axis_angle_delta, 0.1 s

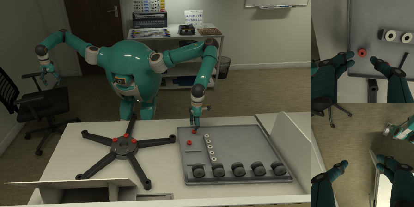R 284 -472 193, 1 0 -100, -35 94 0, 67, tips 0 -43 145, 12 41 147, -12 42 147. L 307 517 63, 1 0 -100, 92 38 1, 36, tips 0 27 146, 12 -26 146, -12 -26 147. Base. Camera 1268 613 872, -78 -27 -56, -31 95 -3

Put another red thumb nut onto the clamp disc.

right position: 0.0 0.0 0.0; gripper: 6.7; thumb: 0.0 0.0 0.0; index: 0.0 0.0 0.0; middle: 0.0 0.0 0.0
left position: 0.1 0.0 -0.4; rotation: 0.03 0.05 1.00 0.2; gripper: 3.6; thumb: 0.0 0.0 0.0; index: 0.0 0.0 0.0; middle: 0.0 0.0 0.0
base: 0.0 0.0 0.0
